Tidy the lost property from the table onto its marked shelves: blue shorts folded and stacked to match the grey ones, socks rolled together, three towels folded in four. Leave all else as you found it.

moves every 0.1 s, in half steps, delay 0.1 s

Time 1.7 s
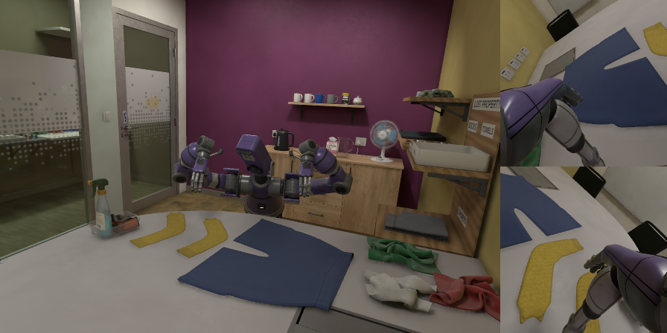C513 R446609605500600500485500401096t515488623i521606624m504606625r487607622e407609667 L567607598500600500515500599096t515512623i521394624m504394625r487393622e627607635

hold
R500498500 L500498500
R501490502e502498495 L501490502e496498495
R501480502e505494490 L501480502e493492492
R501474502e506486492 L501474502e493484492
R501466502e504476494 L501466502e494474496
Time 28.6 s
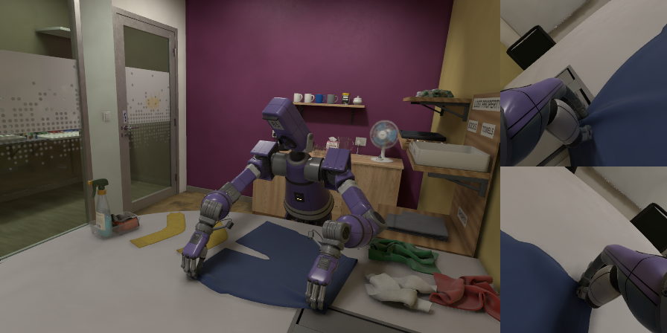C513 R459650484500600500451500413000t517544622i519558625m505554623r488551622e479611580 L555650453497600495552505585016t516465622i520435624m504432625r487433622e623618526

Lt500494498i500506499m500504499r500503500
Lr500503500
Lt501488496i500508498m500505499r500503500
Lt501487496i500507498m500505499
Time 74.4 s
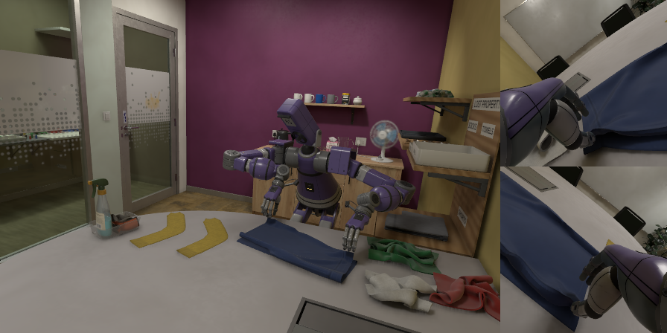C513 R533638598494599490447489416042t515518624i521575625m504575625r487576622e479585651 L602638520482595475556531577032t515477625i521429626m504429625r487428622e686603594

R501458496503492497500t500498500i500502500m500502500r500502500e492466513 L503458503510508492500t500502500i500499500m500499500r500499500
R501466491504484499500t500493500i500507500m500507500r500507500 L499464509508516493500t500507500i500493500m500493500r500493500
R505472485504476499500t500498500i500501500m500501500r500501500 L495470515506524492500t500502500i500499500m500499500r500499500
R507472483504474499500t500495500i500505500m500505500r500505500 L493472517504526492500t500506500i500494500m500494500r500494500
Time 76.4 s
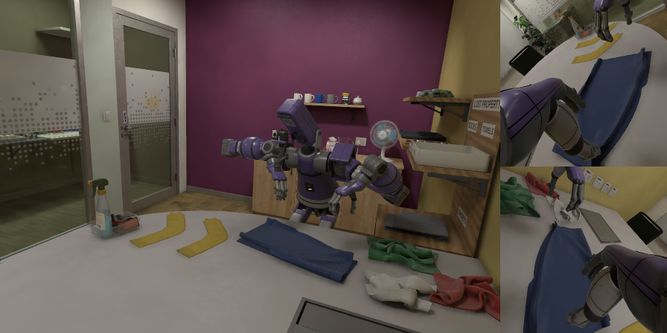C513 R539608583500600500528500404067t515506625i521588625m504588625r487589622e476569658 L598609537500600500599500510066t515494625i521412626m504412625r487412622e669600577

hold
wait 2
B504501501
B514502503
R499502496 B529505505
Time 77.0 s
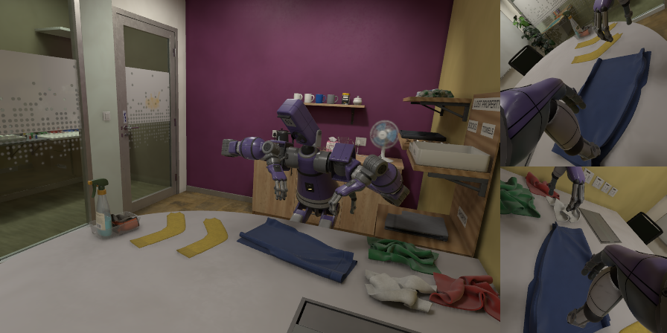C513 R538608583500600500527500404067t515506625i521588625m504588625r487589622e476569657 L598608537500600500599500511066t515494625i521412626m504412625r487412622e669600577

B543508508
B552510510
B556510511
B556510510
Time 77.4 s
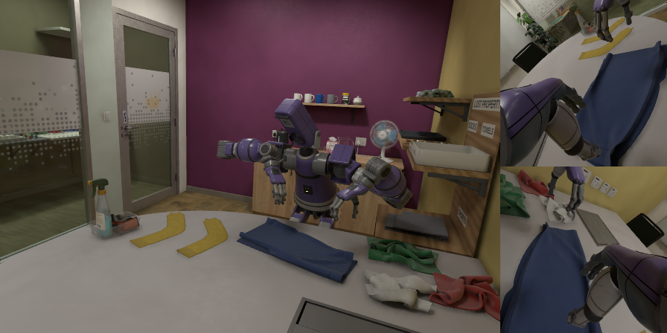C513 R535609566500600500529500404067t515506625i521588625m504588625r487589622e471569639 L595609521500600500599500513066t515494625i521412626m504412625r487412622e665600563

B552509509
B541508508
B528505506
B513502503
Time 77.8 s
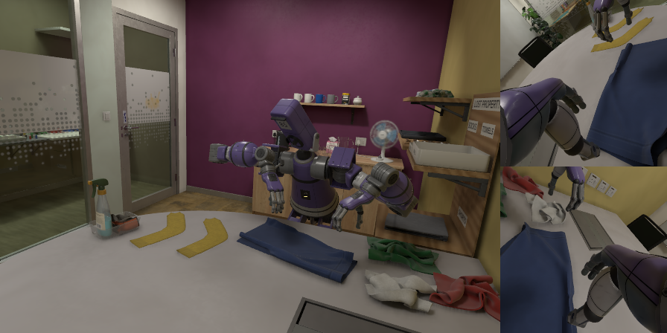C513 R530609543500600500532500405067t515506625i521588625m504588625r487589622e465569615 L591609500500600500599500516066t515494625i521412626m504412625r487412622e661600544

hold
hold
hold
hold
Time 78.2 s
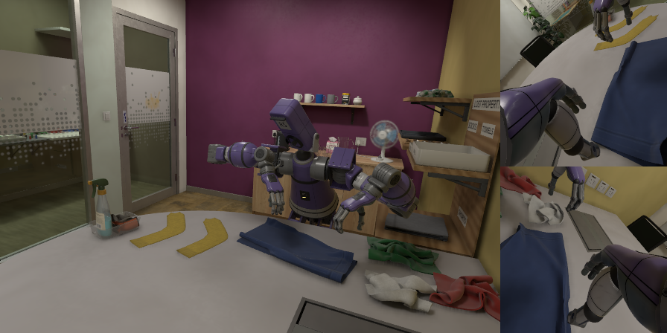C513 R530608540500600500533500405067t515506625i521588625m504588625r487589622e464569611 L591608498500600500599500516066t515494625i521412626m504412625r487412622e660600541

hold
hold
hold
R532504489500492500500 L497506497501510502500
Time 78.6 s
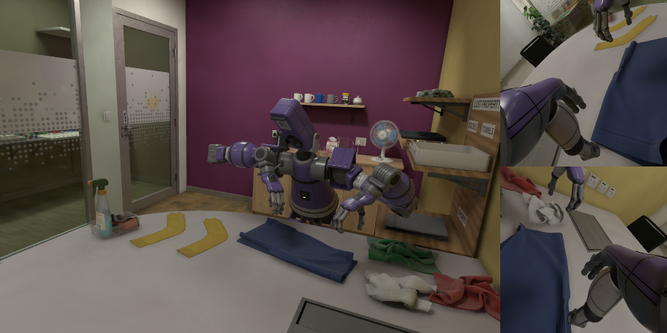C513 R530609540500600500533500405067t515506625i521588625m504588625r487589622e464569611 L591609497500600500599500516066t515494625i521412626m504412625r487412622e660600541

R565508479500482500500r500499500 L496512495501520502500i500499500
R580510474501478502500t500501500i500499500 L495516491501526502500t500496500i500501500m500502500
R580508474500478500500t500499500 L495516493499526503500t500499500m500501500r500501500
R579508476500478500500t500504500i500497500m500499500e550498444 L494514494501526502500t500497500m500501500
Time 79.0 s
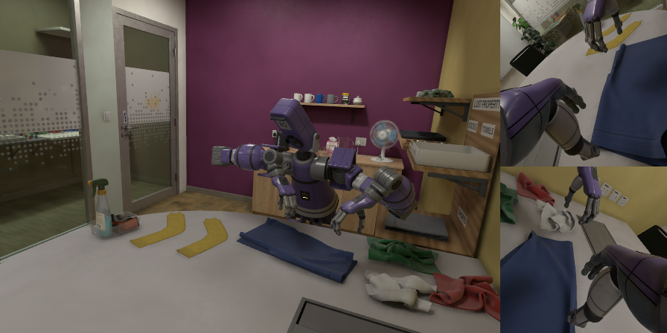C513 R543610536499600501544501410066t515506625i521587625m504588625r487588622e469570602 L590611496498600501600502501064t515492625i521412626m504413625r487412622e657601540

R579508476500478500500t500502500i500499500r500499500e552500448 L495514493501524502500t500501500
R578508475500478500500t500504500i500498500e554504449 L494514494501524502500
R576510475500480500500t500500499i500501500m500499500r500499500e555508453 L494514494499524503500t500501500i500501500r500501500
R578510475500478500500t500499500i500501500m500499500e557506457 L494514494499526503500t500496500m500501500
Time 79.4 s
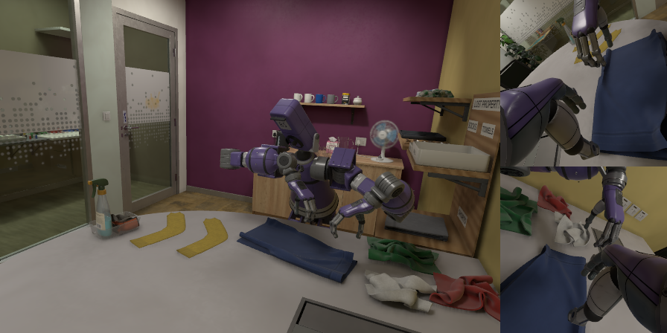C513 R559612530499600501558502419062t515509625i521585625m504587625r487587622e480570590 L589614495497600501598503483064t515492625i521413626m504414625r487413622e653603537

R578508475497478499500t500499500i500499500r500499500 L495514493501526502500t500499500
R579510476500478500500i500499500m500499500 L495516493501526502500t500498500i500501500
R579508476500478500500r500499500 L494514494501524502500t500494500i500504500m500503500r500501500
R578508475500478500500t500501500m500499500e572502468 L494516494501524502500t500499500i500500499m500501500e478492486
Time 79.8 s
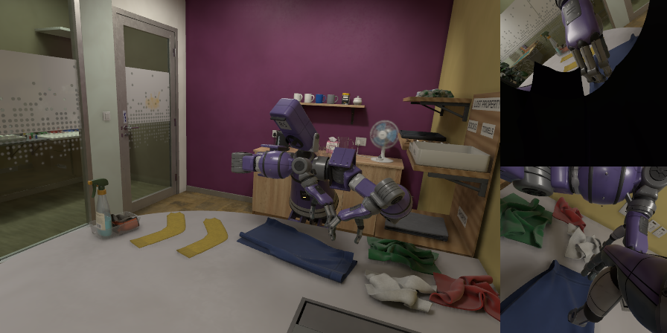C513 R576614525499600502571502429063t515508624i521585625m504586625r487586622e494572581 L588617494495600502593505464061t515490625i521414626m504414625r487413622e647603535

R578508475499480498500r500499500e574488474 L494514494501526502500t500502500i500501500r500501500e483484489
R576508475497480499500t500505500i500497500m500499500e577494477 L495514493499526503500i500499500e485482488
R574512476498480501500t500501500i500499500e577510479 L495516493499524503500e486486490
R553532481500488500500e556526484 L496532495500514500500e492498496
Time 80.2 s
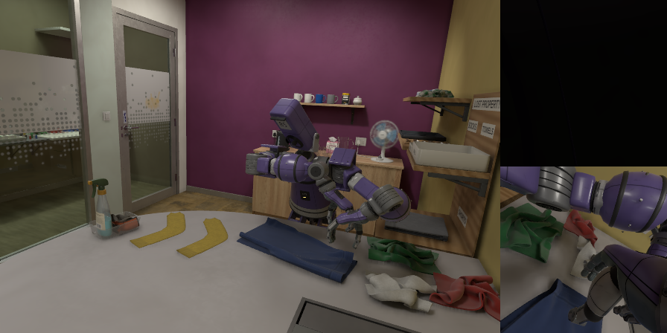C513 R592616519498600501581502441059t515510624i521584625m504585625r487586622e510572574 L587621492494600504585507447060t515491625i521415625m504415625r487414622e643601532

R531554485e533532491 L497546499
R517566488 L500556500
R518568490 L502554499
R519566489 L500554500
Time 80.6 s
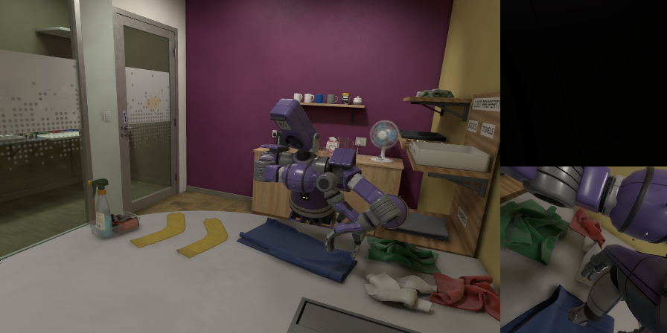C513 R599627516498600502583502444060t515510624i521584625m504585625r487585622e519578572 L586630492495600504583507444060t515491625i521415625m504415625r487414622e643603533

R518562490 L500550500
R508538493 L500530500
L500510500
hold
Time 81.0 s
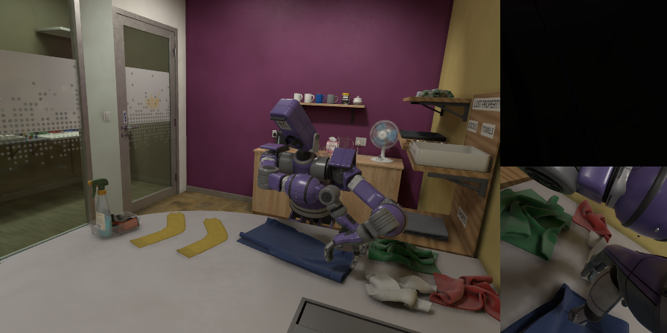C513 R602637514499600502583502444060t515509624i521584625m504585625r487585622e523585571 L586639492494600504583507444060t515491625i521415625m504415625r487414622e643607534

L500500500
R499504498 L500504500
R499520496 L500518500
R497536497 L500532500
R496546495e501538504 L501540497
